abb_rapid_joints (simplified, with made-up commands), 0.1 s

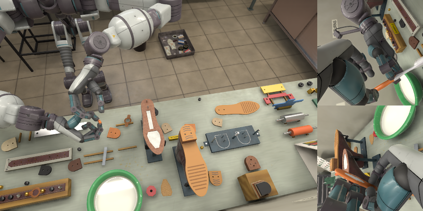R joints 114 30 -75 88 108 -34 89, 845 163 202, -25 97 -1, 78 19 -59, 0, tips 25 42 133, 27 70 135, 9 55 78. L joints 139 56 -91 116 53 -45 -16, 836 154 271, 83 22 -51, -26 97 -1, 30, tips 22 -32 153, 30 -83 155, 6 -83 154. Torso joints 279. Base. Camera 1229 276 909, -48 16 -86, 27 96 3
T_ROB_R: MoveAbsJ [113.7,29.9,-74.9,88.0,108.1,-34.2,88.6], v10, fine, tool0;
T_ROB_R: g_MoveTo 0.3;
T_ROB_R: Set_thumb [25.3,42.1,133.3];
T_ROB_R: Set_index [27.4,70.3,135.2];
T_ROB_R: Set_middle [8.6,55.4,78.3];
T_ROB_L: MoveAbsJ [139.4,55.8,-91.2,116.5,53.0,-44.8,-16.1], v10, fine, tool0;
T_ROB_L: g_MoveTo 30.0;
T_ROB_L: Set_thumb [21.6,-32.4,152.9];
T_ROB_L: Set_index [29.6,-82.7,154.6];
T_ROB_L: Set_middle [6.1,-82.8,154.2];
Set_torso [279.0];
Set_base [0.0,0.0,0.0];

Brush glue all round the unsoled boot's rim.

T_ROB_R: MoveAbsJ [113.4,30.0,-74.9,88.0,108.2,-34.2,88.3], v20, fine, tool0;
T_ROB_R: g_MoveTo 0.0;
T_ROB_R: Set_thumb [26.2,45.3,131.9];
T_ROB_R: Set_index [28.0,67.0,133.3];
T_ROB_R: Set_middle [8.6,55.4,78.2];
T_ROB_L: MoveAbsJ [139.8,54.9,-92.5,114.7,53.5,-45.0,-15.9], v80, fine, tool0;
T_ROB_L: g_MoveTo 30.2;
T_ROB_L: Set_thumb [21.7,-32.0,153.1];
T_ROB_L: Set_index [29.6,-83.3,154.7];
T_ROB_L: Set_middle [6.0,-83.2,154.0];
Set_torso [280.7];
Set_base [0.0,0.2,0.0];
